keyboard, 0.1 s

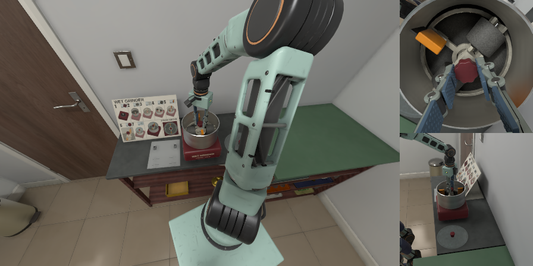R 3 497 521, -1 100 0, -89 -1 45, 33. Base. Camera 713, 0 75 67, 100 0 0

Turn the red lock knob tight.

> e12 x9
